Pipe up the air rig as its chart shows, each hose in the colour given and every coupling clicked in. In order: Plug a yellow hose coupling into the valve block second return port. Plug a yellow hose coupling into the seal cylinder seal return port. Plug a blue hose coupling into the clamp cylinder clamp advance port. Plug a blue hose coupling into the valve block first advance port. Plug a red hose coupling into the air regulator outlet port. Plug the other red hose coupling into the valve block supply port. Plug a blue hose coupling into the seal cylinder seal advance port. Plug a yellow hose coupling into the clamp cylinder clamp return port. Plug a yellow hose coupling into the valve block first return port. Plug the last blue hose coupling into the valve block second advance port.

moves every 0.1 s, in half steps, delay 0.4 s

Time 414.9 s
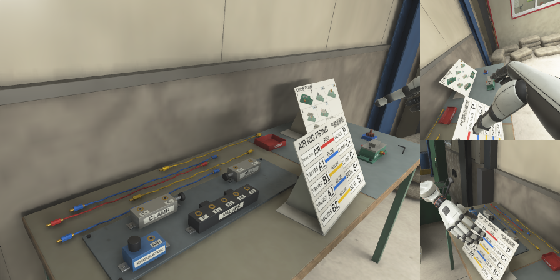C524 R653559481459562567586502551136t521485675i530648677m506649678r482650673l460647646e689515322

hold
Ri499500500m500498500
Ri497500500m500473498r500485502l500497502
Ri494500500m501437479r501441491l502469509
Ri493500499m502424446r502417458l509424494
Rm503446440r503431425l510415454
Rm502478458r502470436l506447436
Rm501495484l501486452
Rm500499491r501500492l500500482
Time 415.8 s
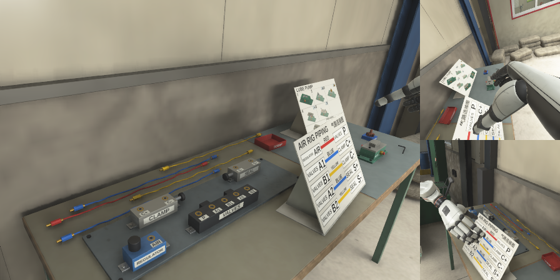C524 R653559481459562567586502551126t521485675i527648677m506615673r482625674l461637651e689515322

Rm500500494r501500497l501500496
R500496500l501500497
R500484500e500484500
R500468500m500500499l501501498e500466500
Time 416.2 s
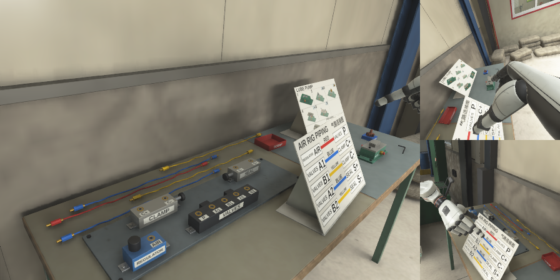C524 R653559481459562567586502551097t521484675i522643678m509562612r485557597l469554593e689515322

R502454501l501501498e500456500
R502448501e500458500
R500448500e500460500
R500458500l500501499e500460500
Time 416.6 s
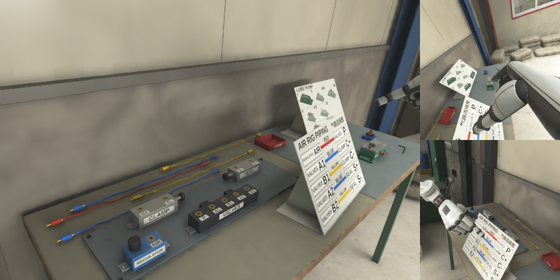C524 R653556481459562567586502551097t521484675i522643678m509562606r486557594l470554587e689512322

R500460500e500458500
R502460501e500458500
R500458500e500458500
R500458500e500458500
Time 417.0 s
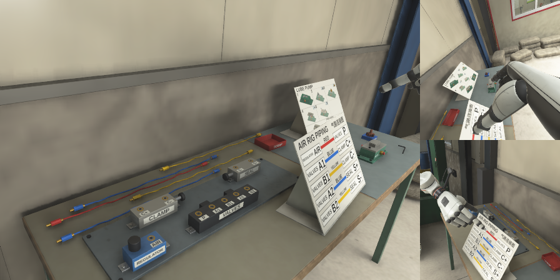C524 R653547481459562567586502551097t521484675i522643678m509562605r486557594l470555586e689505322

R500460500e500458500
R502470501e500458500
R502482501e500470500
hold
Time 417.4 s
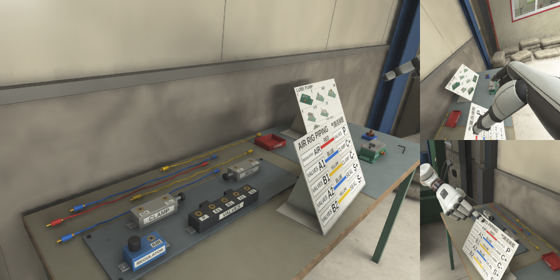C524 R653538481459562567586502551097t521484675i522643678m509562605r486557594l470556585e689496322

R500500500
hold
hold
B501500501
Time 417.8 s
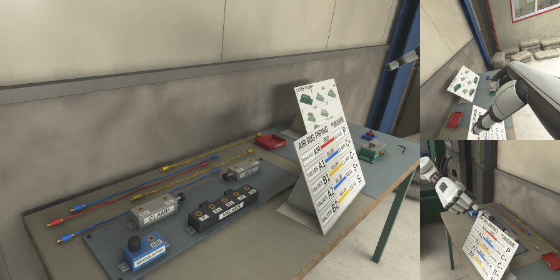C524 R653532481459562567586502551097t521484675i522643678m509562605r486557594l470556585e689487322

B508502505
B520506511
B533511519
B544515526
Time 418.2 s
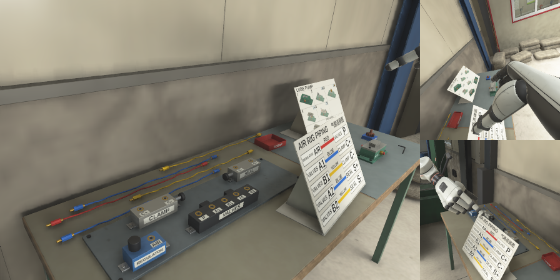C524 R653532481459562567586502551097t521484675i522643678m509562605r486557594l470556585e689488322

B552517530
B558519534
B558519535
B557519534
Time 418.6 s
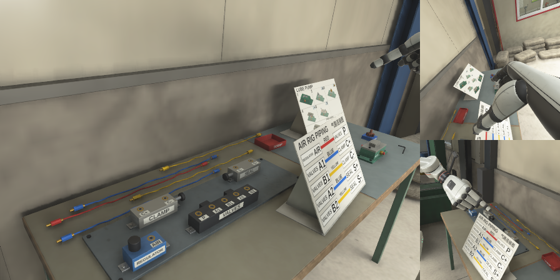C524 R636532488455562564583502556097t521484675i522643678m509562605r486557594l470556585e680488331

B552517530
B544514526
B534511520
B521507513
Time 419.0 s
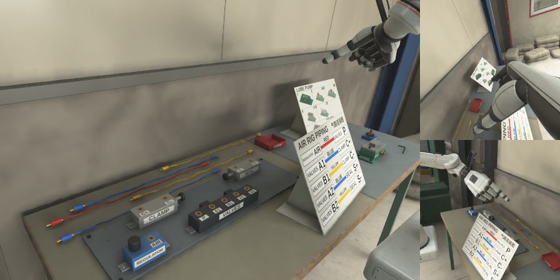C524 R605532498450562560578502563097t521484675i522643678m509562605r486557594l470556585e666488344

B509503506
hold
hold
hold
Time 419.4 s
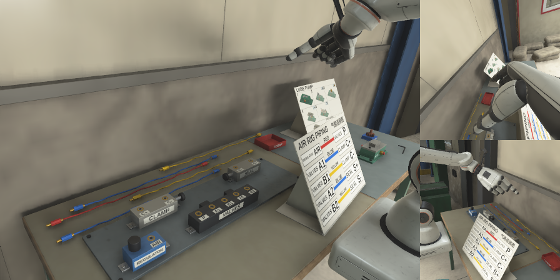C524 R580532504446562557573502568097t521484675i522643678m509562605r486557594l470556585e650487356

hold
hold
hold
E501503
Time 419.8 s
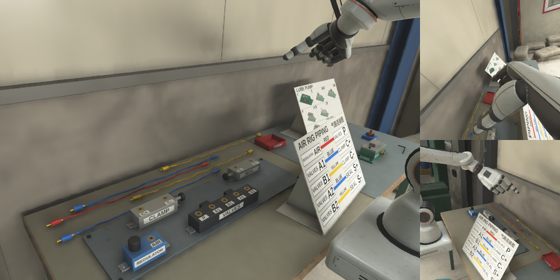C524 R579532504445562556573502569097t521484675i522643678m509562605r486557594l470556585e648488357

E510521
E522548
E533571
E535576
E526557
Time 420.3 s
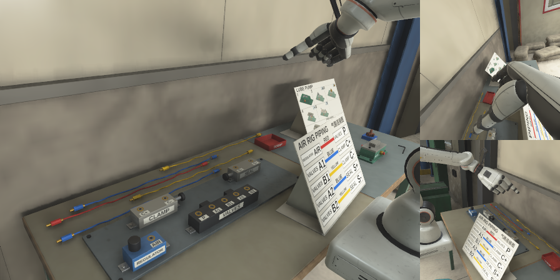C524 R579532504445562556573502569097t521484675i522643678m509562605r486557594l470556585e648488357

hold
hold
hold
hold
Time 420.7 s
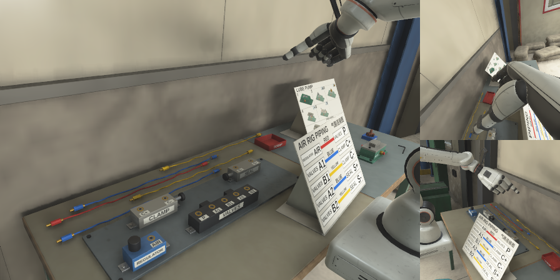C524 R579532504445562556573502569097t521484675i522643678m509562605r486557594l470556585e648488357

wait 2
R483514498494498497500t500501501i499500500
R463528493487494496500t500507501i500495500
R442544489481492494500t500512501i500490500
R431552480477490492500t500514501i500489499
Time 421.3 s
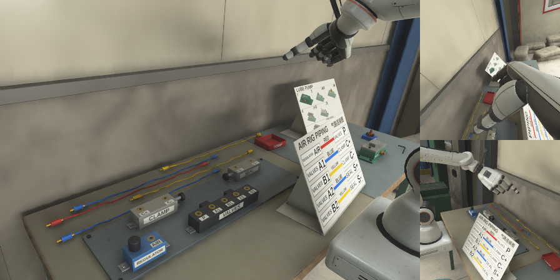C524 R579532504445562556573502569097t521484675i522643678m509562605r486557594l470556585e648488357

R428556469476488491500i500490500
R431552457474484492500i500488500
R436548446474484492500t500503498i500487500
R438546437473482494500t500509500i500489500
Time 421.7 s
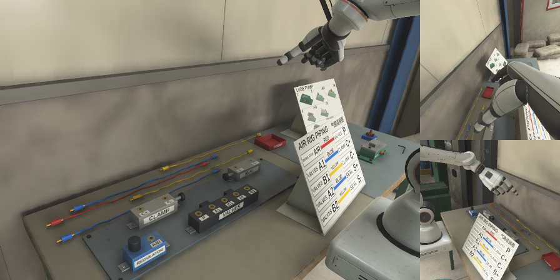C524 R572538502446568549571505571088t521490676i522637678m509562605r486557594l470556585e647485363

R442542430474482495500t500512500i500488492
R448540427474482495500t500512500i500488486
R452538425476482497500t500511500i502488480
R452538422474480495500t500510497i502490487
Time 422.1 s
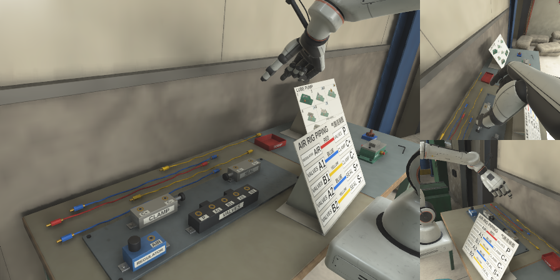C524 R555551490447580528564515576067t522502676i522619678m509562605r486557594l470556585e643482373

R452538420474480495500t500510490i502490493
R455536420474480495500t501511482i500497499
R457534417474480495500t501509482i500496500
R459534418474480495500t501511488i500498500
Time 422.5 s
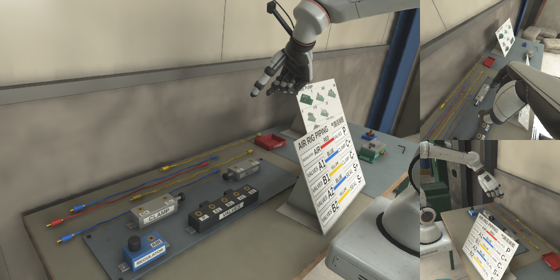C524 R543560473448585507555526579043t522517677i523602660m509562605r486557594l470556585e641482377

R462534418473480497500t500505499i500499500
R462534415473480497500t500504501i501493497m500500498r500500498l500500498
R462530415476482497500t500496499i500499500m500500501r499500500l500499500
R462530415474482495500t501500497m500500501
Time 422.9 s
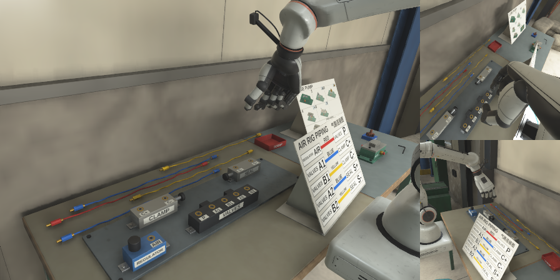C524 R535568457453587488547537580027t523530659i524596657m509562605r486557594l470556585e639481380

R464532415474480495500r500500501l500500501
R469530419476482497500t500504499i500499499
R477520437480486498500t501511497i502491496m500500497r500501497l501501497
R486512457484490499500t501504500i500500499m500501500r499500500l501500500
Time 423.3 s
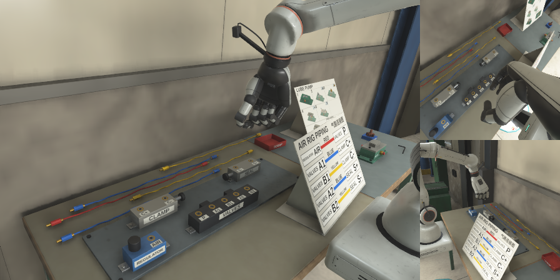C524 R526575437459585467538549579019t523535657i525591655m509561604r486557593l470556584e634481384

R495504479i499502501r500500501
R500500494i499505502
Rm500500501
hold
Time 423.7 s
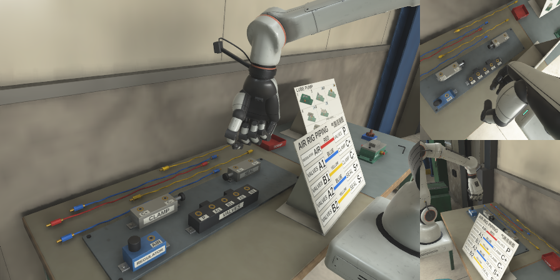C524 R520581419468580449531559574016t524539654i525591655m509561605r486557593l470556584e626480387

hold
hold
R504498501
hold
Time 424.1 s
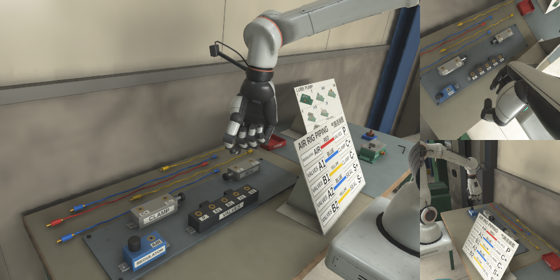C524 R519582416469578446529562573016t525540654i524593656m509562605r486557594l470555585e625480388

hold
R501498501
hold
hold
R490508510506496503500
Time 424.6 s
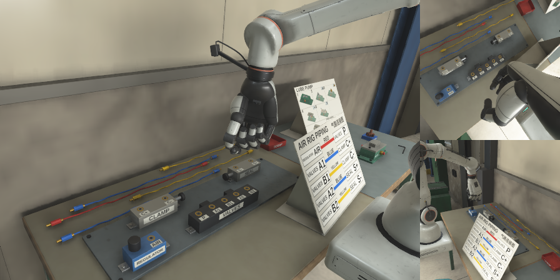C524 R519582417469578446529562573017t525540654i524594656m509562606r486557594l470555585e625480388

R475520524513492504500
R459534538520490505500
R449540546524486509500
R444546552527484512500
R441548554529484513500
R442546553529484513500
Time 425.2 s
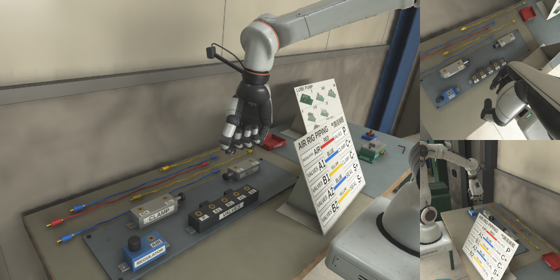C524 R515585420469581449525558577017t525540654i524594656m509562606r486557594l470555585e623481389

R440548553527482515500
R438548555526480516500
R441546554525480515500
R443546556523478516500
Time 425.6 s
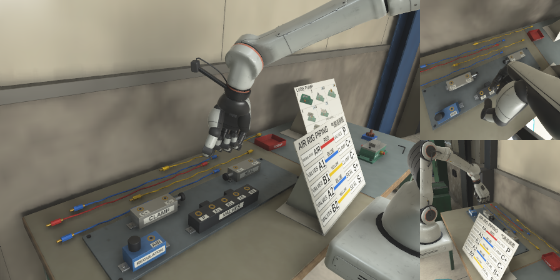C524 R502595432469587461511543589017t525540654i524594656m509562606r486557594l470555585e613482393

R443546556522478518500
R444544557519476518500
R448544556518476516500
R448542556515474516500
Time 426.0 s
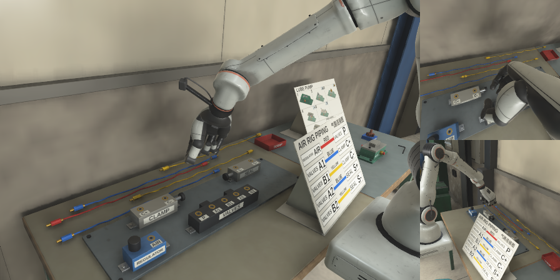C524 R489606444467590472492527596017t525540654i524594656m509562606r486557594l470555585e601486397

R450540557512472517500
R452536557512472517500
R455534557510472515500
R457530555506470514500
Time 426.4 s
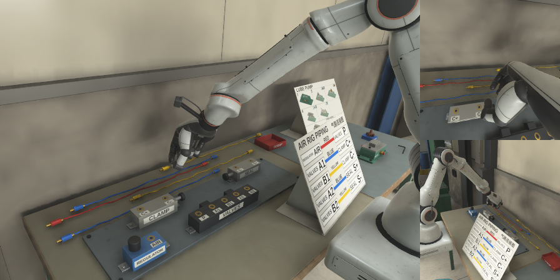C524 R474618457462589476468512594017t525540654i524594656m509562606r486557594l470555585e586494407

R459536555505468513500
R468552546502470510500
R477564536500476506500
R488552519499486504500
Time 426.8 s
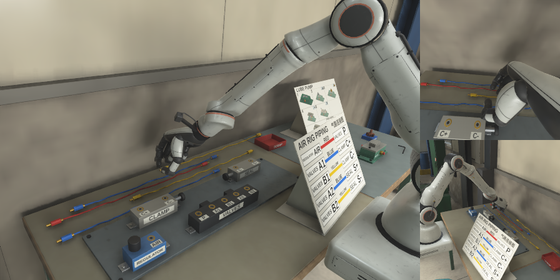C524 R465627466459588474450502587017t525540654i524594656m509562606r486557594l470555585e579502415

R497538509499496501500
R500518503
hold
hold
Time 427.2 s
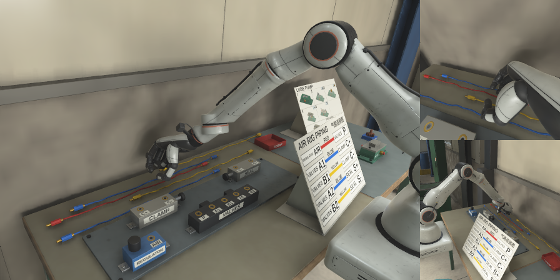C524 R459639473462586466433500574017t525540654i524594656m509562606r486557594l470555585e572515428

R503498500
hold
R500500497
R487506485
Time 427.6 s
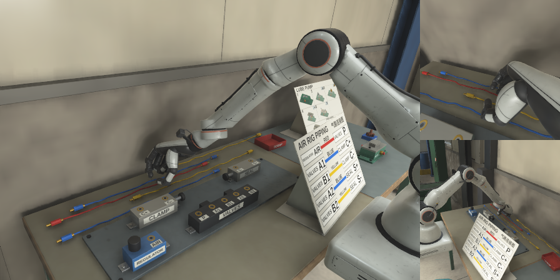C524 R459643474462586465432500574017t525540654i524594656m509562606r486557594l470555585e570520430

R472516471
R460524460
R459526459500502500500
R465526464
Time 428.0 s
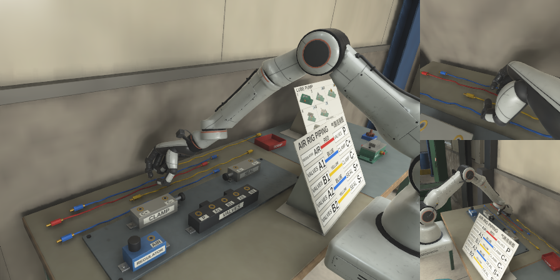C524 R458644473462586465433500574017t525540654i524594656m509562606r486557594l470555585e569520430

R475524477
R485520486500502503500
R494518492
R497518497
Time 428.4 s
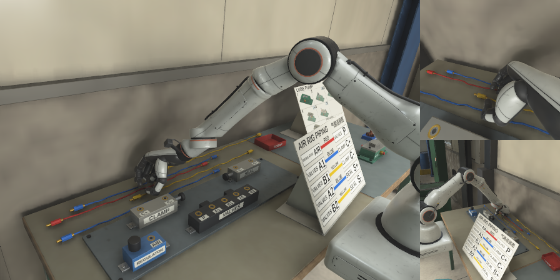C524 R450649465462586465433501574017t525540654i524594656m509562606r486557594l470555585e564524427

R500518500
R503512500
hold
Rt498500501
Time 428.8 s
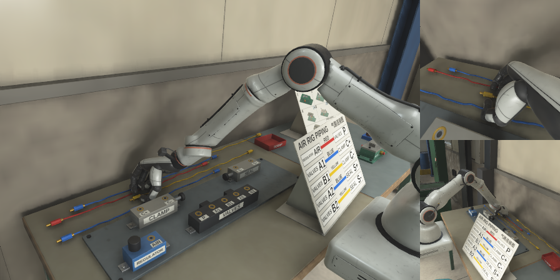C524 R446655462461586466433500575017t525540654i524594656m509562606r486557594l470555585e560529426

Ri499501501
Rt499503501i500498501
Rt499505501i500496501
Rt499505500
Ri500495500
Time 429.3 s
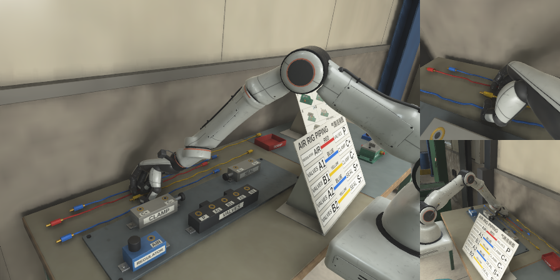C524 R446655463461586466433499575016t525540654i525593656m509562606r486557594l470555585e560530426

Ri501495500
Rt499502500
Rt499503500i501496500
Ri500496500
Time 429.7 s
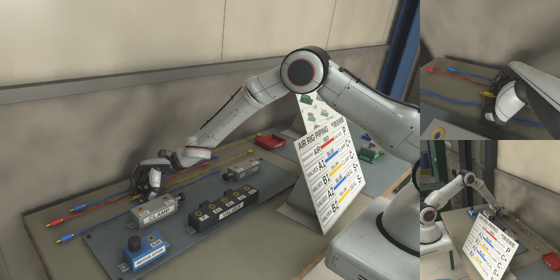C524 R446655463461586466433499575012t526543655i525590656m509562606r486557594l470555585e560530426

Rt499504500i500496500
Ri500496500
Rt498504500i500496500
Ri500496500
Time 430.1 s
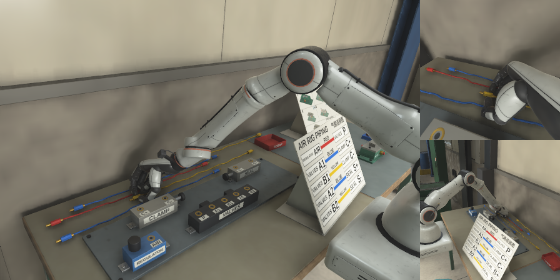C524 R446655463461586466434499575008t526545654i526586656m509562606r486557594l470555585e560530426

Rt498504500i500496500
Rt499499500i500499500
Rt500508497i502492496m500500498r500500498l500500498
Rt501516493i503484492m500499495r500500496l501500496
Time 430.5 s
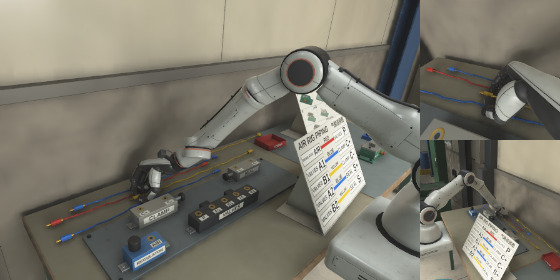C524 R446655463461586466434499575003t526548654i526583656m509562606r486557594l470555585e560530426

Rt501523489i504479488r500500496
Ri504480488m500500495r500500496l501501496
Rt502522489m500500495r500500496l501501496
Ri504480489r500500496
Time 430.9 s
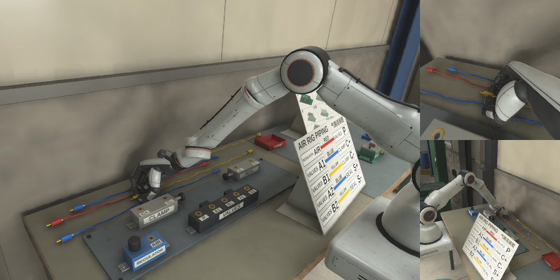C524 R446655463461586466434499575001t526549654i526581656m509562605r486557594l470555584e560530426

Rt502522489m500500496r500501496l500501497
Rm500500496r500501496l500501497
hold
Ri504479488m500501496r499501496l500501497
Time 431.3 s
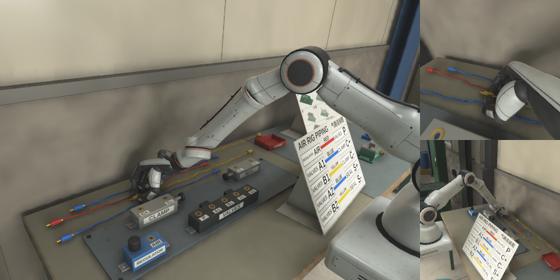C524 R446655463461586466433499575000t526551654i526579655m509561597r486557587l470556578e560530426

Rm498496497
hold
Rm499496500
hold
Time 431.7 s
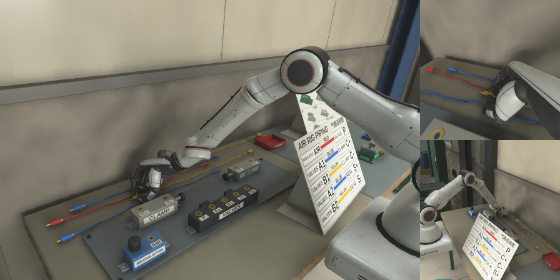C524 R446655463461586466433499575000t526551654i526579655m509561593r486558584l470557575e560530426

hold
hold
hold
hold
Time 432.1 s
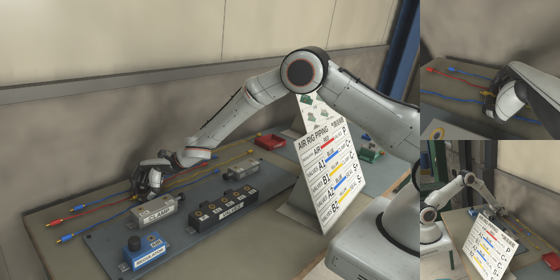C524 R446655463461586466434500575000t526551654i527579656m508557591r486558581l469558573e560530426

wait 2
R504486496503502503500
R505462494507504504500
R507438496510502507500
R511430497513500507500
R515428498516500507500
R517426497519498506500
R520424496521498506500
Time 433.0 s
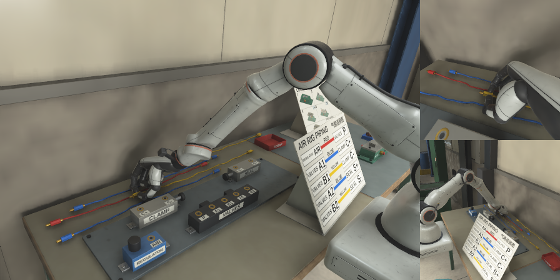C524 R446648462458586470435494576000t525551654i527579656m508557591r486558581l469558573e562524424

R523424496523498505500
R524424495524498503500
R527424495526500502500
R530424495528502502500
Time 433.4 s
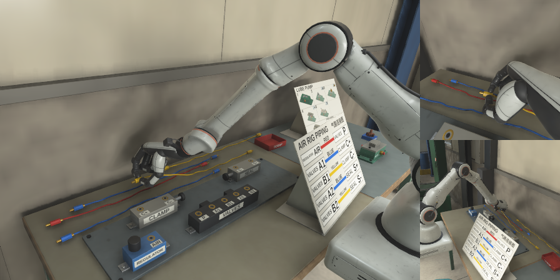C524 R449634463454587481435483574000t525551654i527579656m508557591r486558581l469558573e567515420

R532424495530502500500
R534430496530504498500
R537432496530506495500
R545436496531508493500
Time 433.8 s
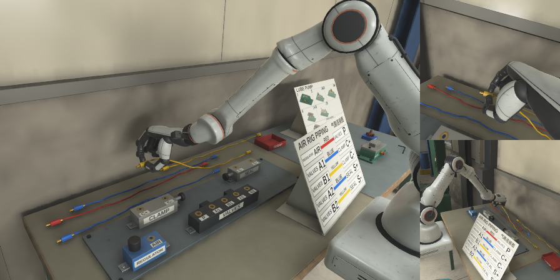C524 R454619463452587497436467570000t525551654i527579656m508557591r486558581l469558573e575504414

R551442495532510489500
R561458499529512483500
R567476502526514478500
R574494503525514474500
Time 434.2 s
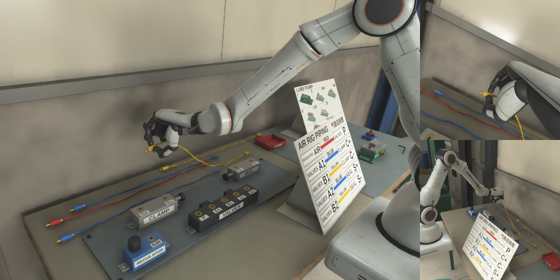C524 R462603463453586519438453563000t525551654i527579656m508557591r486558581l469558573e584495406

R578502504523514472500
R579510506520516470500
R579514506517516467500
R578518504516514465500
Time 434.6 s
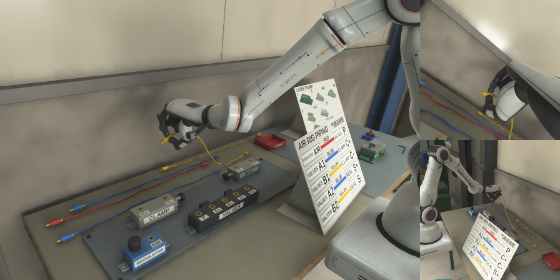C524 R475596464466585541438448558000t525551654i527579656m508557591r486558581l469558573e593489399

R578518504514514467500
R578520504513516466500
R577518506511516464500
R575520504509514464500
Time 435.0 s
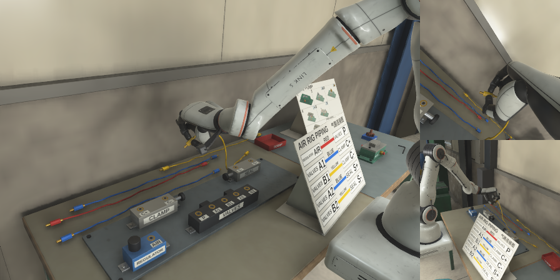C524 R494599466490583555433453558000t525551654i527579656m508557591r486558581l469558573e597487396

R572520505506514464500
R572522505507514463500
R571522503507512463500
R569524502504512463500
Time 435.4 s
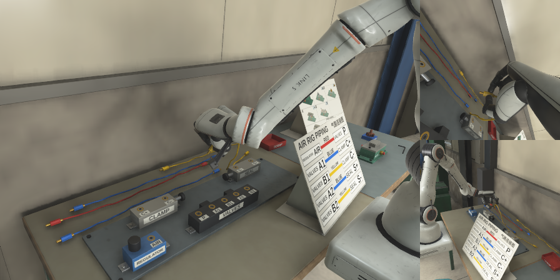C524 R514603468519576562429467562000t525551654i527579656m508557591r486558581l469558573e597487394

R567528502503512462500
R562536503502512463500
R552542502502512466500
R528546502501510479500
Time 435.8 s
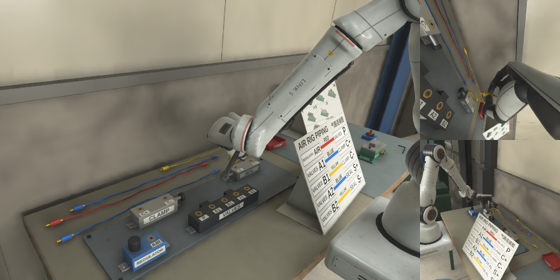C524 R528607468540567563428481567000t525551654i527579656m508557591r486558581l469558573e595488394

R507544501500506489500
R499524501
R500508500
hold
